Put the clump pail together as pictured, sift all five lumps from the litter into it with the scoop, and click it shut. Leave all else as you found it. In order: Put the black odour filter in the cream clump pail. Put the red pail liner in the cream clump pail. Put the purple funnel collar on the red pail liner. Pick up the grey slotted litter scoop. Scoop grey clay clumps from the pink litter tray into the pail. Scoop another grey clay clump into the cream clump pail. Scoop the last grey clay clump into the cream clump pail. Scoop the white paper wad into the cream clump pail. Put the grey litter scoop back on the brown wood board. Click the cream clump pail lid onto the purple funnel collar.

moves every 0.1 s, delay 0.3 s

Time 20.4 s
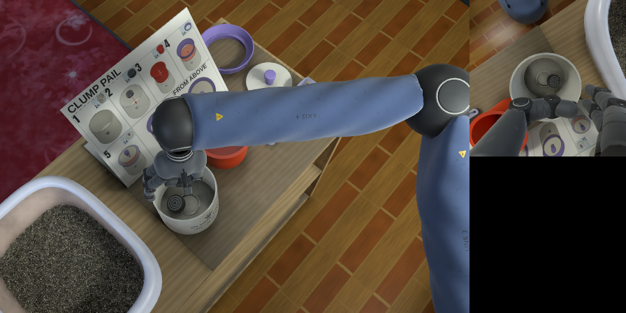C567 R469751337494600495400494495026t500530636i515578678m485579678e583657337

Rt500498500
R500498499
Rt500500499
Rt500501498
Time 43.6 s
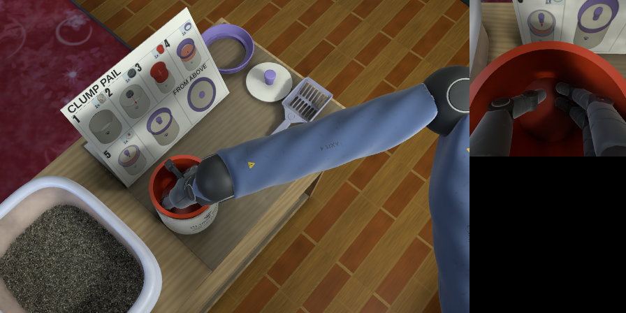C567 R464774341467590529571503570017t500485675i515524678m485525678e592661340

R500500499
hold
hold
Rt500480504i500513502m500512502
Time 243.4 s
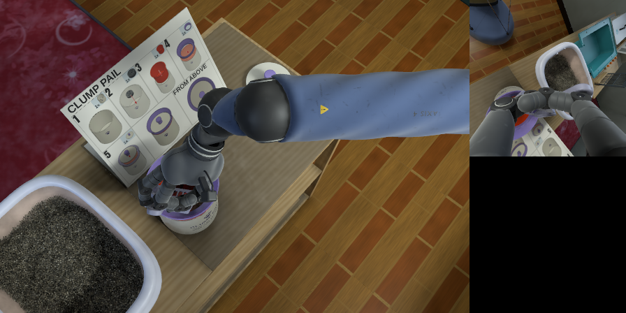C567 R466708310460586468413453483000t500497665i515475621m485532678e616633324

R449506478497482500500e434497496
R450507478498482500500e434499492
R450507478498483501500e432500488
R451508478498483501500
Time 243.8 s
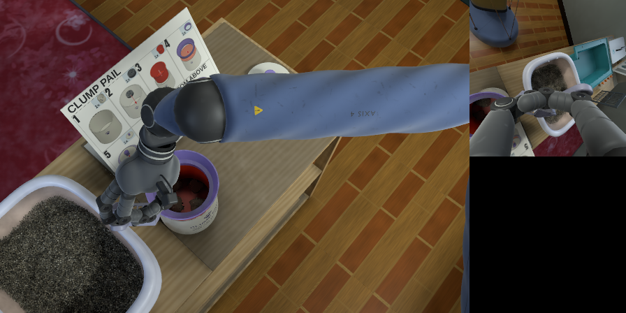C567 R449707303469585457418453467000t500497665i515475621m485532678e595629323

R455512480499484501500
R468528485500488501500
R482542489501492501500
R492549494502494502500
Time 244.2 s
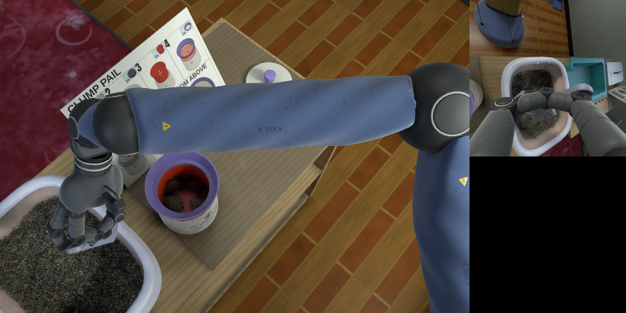C567 R428711294481583448429452448000t500497665i515475621m485532678e567628318

R494549495503496502500e482518505
R495544498503499502500
R496538499503501502500
R498534501504502502500
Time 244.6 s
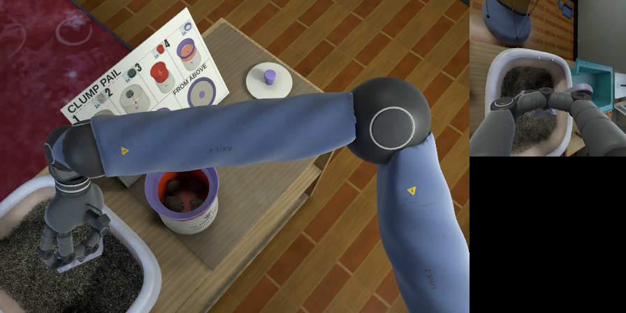C567 R421729291487584447437452439000t500497665i515475621m485532678e551633316

R497531500505503502500
R496526499506502503500e495508503
R495524498507501503500e494504500
R495522497508500504500e494503499
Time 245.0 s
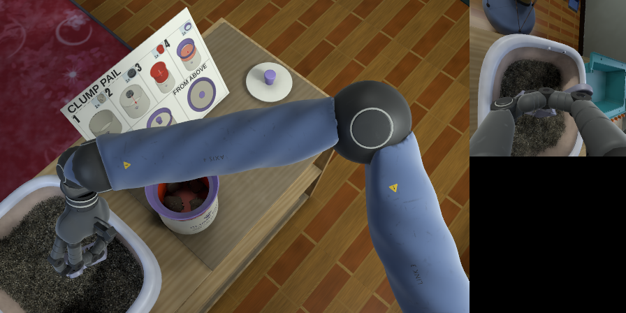C567 R419747291485586452438454437000t500497665i515475621m485532678e547641320

R494523496509500504500e493504499
R492521498511501505500e492500496
R489520499514501507500e490496492
R486519500515500508500e488494490
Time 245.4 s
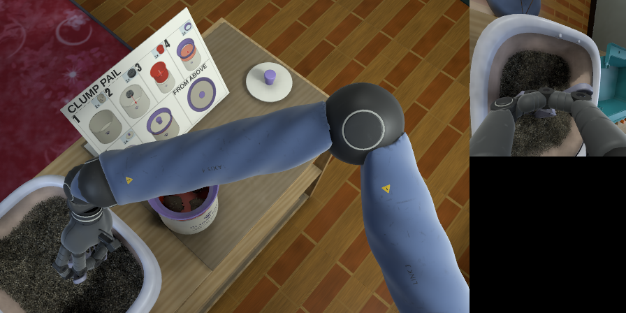C567 R417758291480590461440458432000t500497665i515475621m485532678e545642319

R486519500515500507500
R485517502515501507500
R486516502516501508500i500499496
R487513502517500508500i500498493e487502493
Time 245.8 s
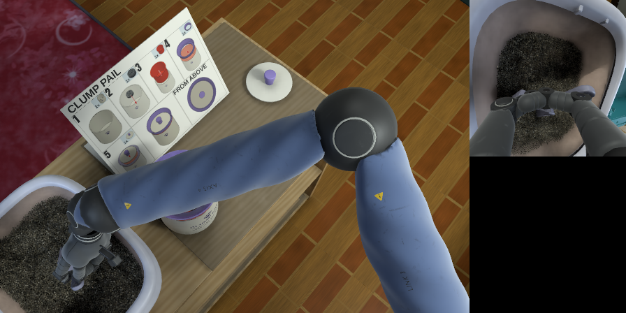C567 R412765291473593477443465426000t500497664i515475621m485532678e541640316

R489511501518500508500i500498492e488507497
R491508500518500509500
R492506498518499509500i500499498
R494503498518498509500i500500502e489502495
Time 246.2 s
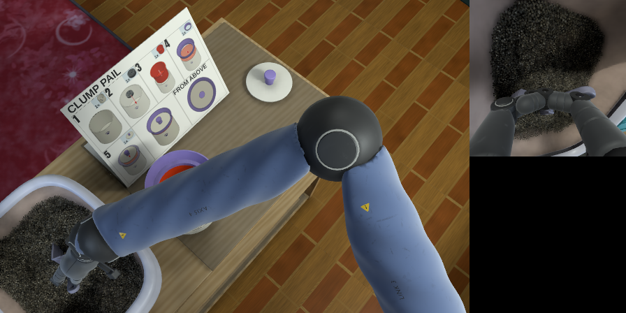C567 R406773294462593501446479419000t500497665i515474616m485532678e534640312

R495500497517496509500e493509502
R498496497516495509500e496505501
R501492495515493509500e499497497
R503486492514490508500e506491498
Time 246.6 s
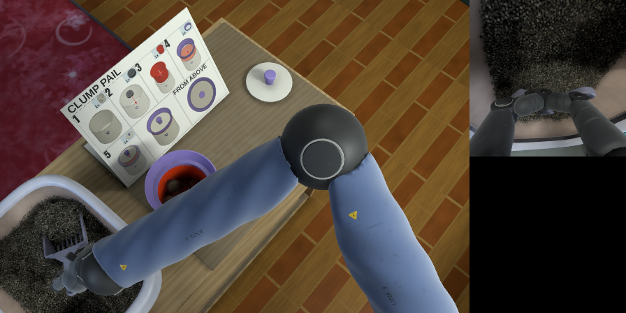C567 R403775294452585521450493414000t500497665i515474616m485532678e530640310

R507481490511488507500e514490502
R510479488508486505500e523490508
R512478486505485503500i500501504e528492511
R513478484502485502500i500502506e531494514
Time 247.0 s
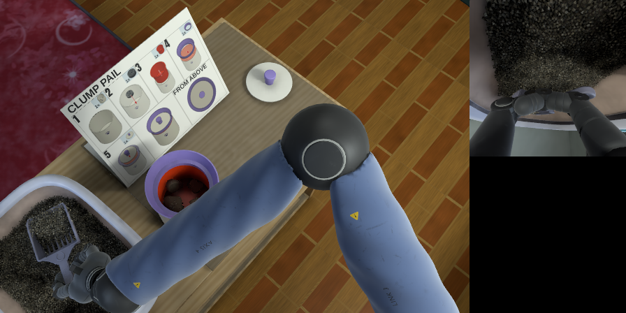C567 R404770292440575528462504408000t500497665i515474616m485532678e533637309

R512478483501485501500i500504509e531495514
R508486488500490500500i500504508e521498510
R503494495i500504505e509502506
Ri500502500e503504504
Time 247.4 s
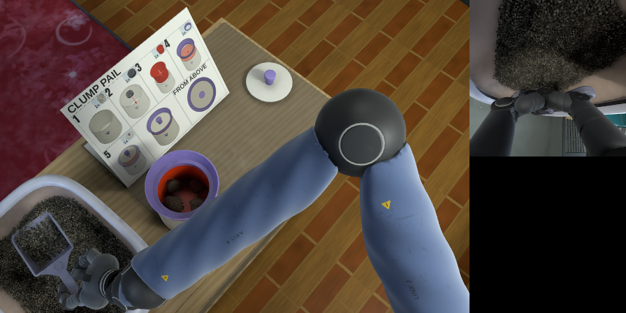C567 R408762287433572519480508402000t500498664i515474619m485532678e541633312

hold
hold
R500498498
hold
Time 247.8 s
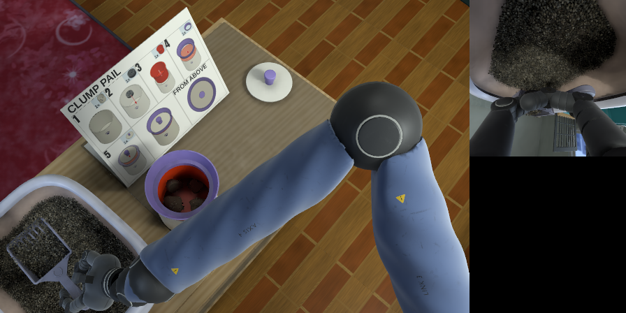C567 R409760285432572515486507401000t500498664i515477623m485532678e547632314

hold
R500499498
hold
hold
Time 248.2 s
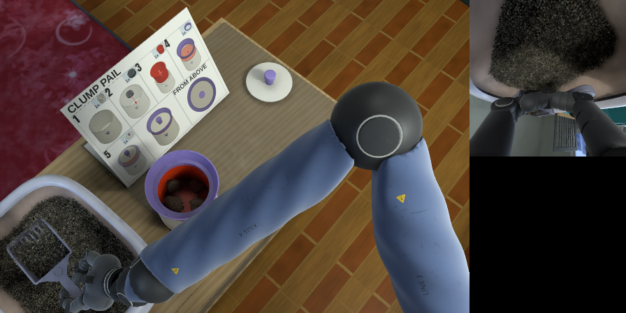C567 R409760284432572515486507401000t500498664i515477623m485532678e547632314

hold
hold
hold
hold
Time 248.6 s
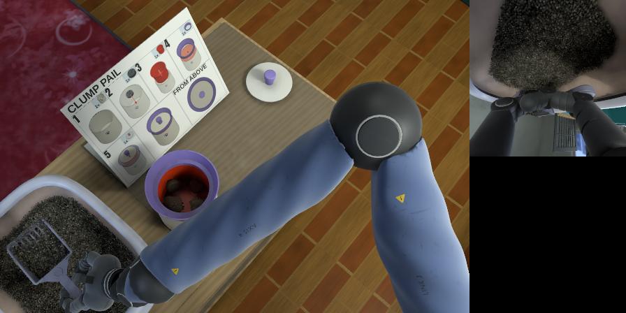C567 R409760284432572515486507401000t500498664i515477623m485532678e547632314

hold
R493498491
R491498488e488501495
R506499505e508502506
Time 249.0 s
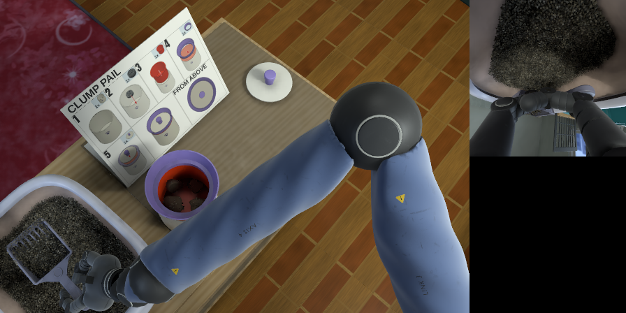C567 R409760284432572515486507401000t500498664i515477623m485532678e547632314

R521498523e529504517
R504498502499500500500e504503504
R480499472498500499500e471500485
R494500488498499497500e492500496
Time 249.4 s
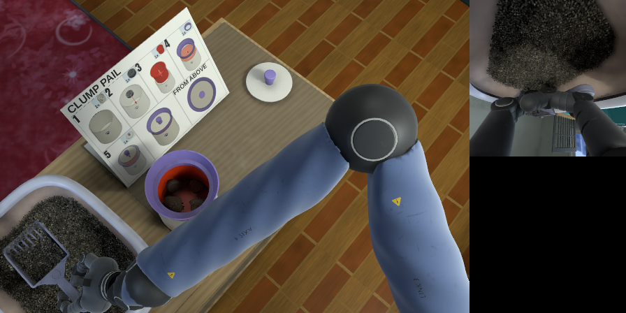C567 R410760285433572515486508401000t500498665i515477623m485532678e545632313

R527500525497500495500e537503520
R520497513495500495500e520503512
R483499470494500494500i500496495e470501486
R485501475495500493500i500495492e478500490
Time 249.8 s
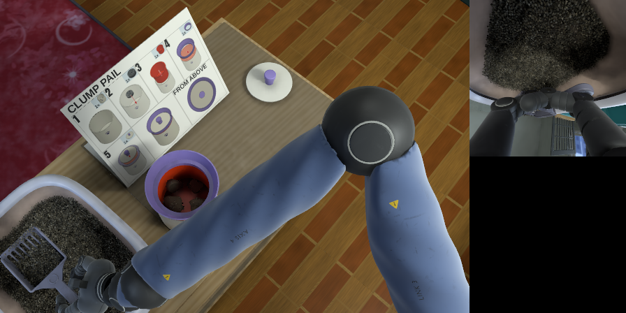C567 R409760284435575513486505401000t500497665i515478623m485532678e544631312

R522501519496500494500i500495492e529503516
R527498525497500497500i500495493e532504518
R489497482i500497496e480503492
R476500470i500499500e467501485
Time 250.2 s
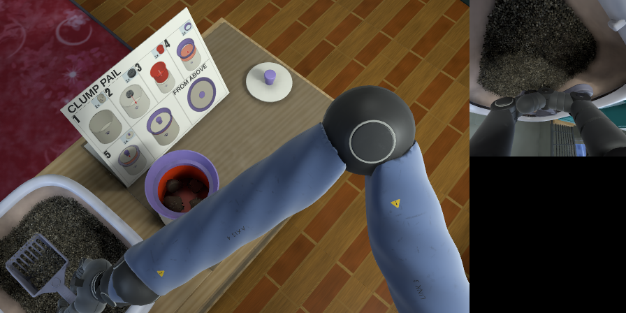C567 R410761281442581507486499401000t500497665i515474618m485532678e544631312

R507500509e513502508
R525498530502500502500i500504504e535504520
R497497499504500506500i500506506e495504500
R466498467507500508500i500506506
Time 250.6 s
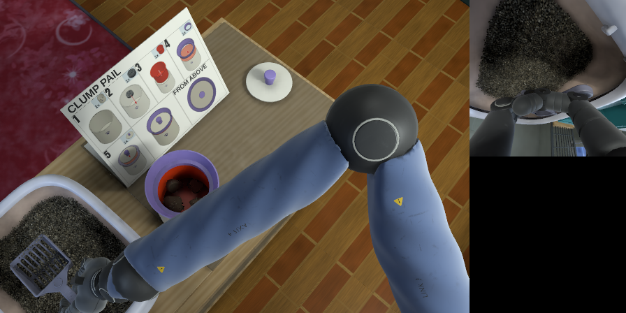C567 R412761282444582506486497401000t500497665i515472616m485532678e548631313

R484499493509500509500i500505506e488503497
R517498533509500510500i500502503e532506520
R509496519507500509500i500498499e513506511
R473498473504500506500e463504484
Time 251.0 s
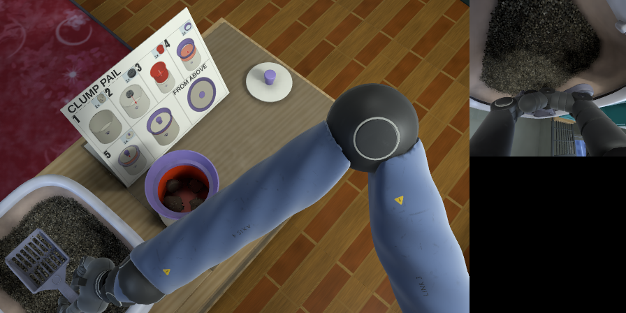C567 R407760279437577510487502401000t500497665i515478622m485532678e544632312

R475500474e470502487
R514500518502501501500e524505515
R528497527498500499500e536504521
R499498484493500494500e490499494
